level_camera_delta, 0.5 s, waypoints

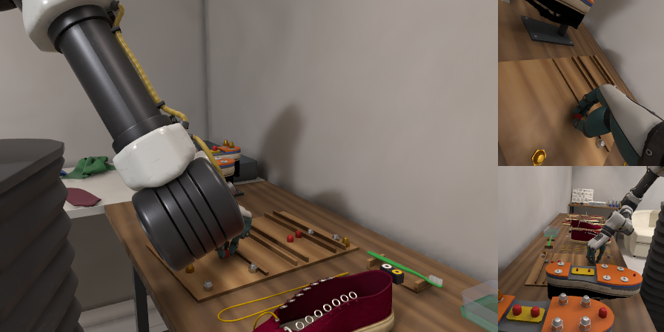R -55 388 828, 0 100 0, 47 0 88, 8, tips 15 35 124, 24 56 126, 7 59 125, -10 40 59, -21 40 53. Base. Camera 418, 0 24 97, 100 1 0

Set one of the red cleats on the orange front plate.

R499487501500499500492t501512496i499495498m499493497r499502497l499502497 B500500500
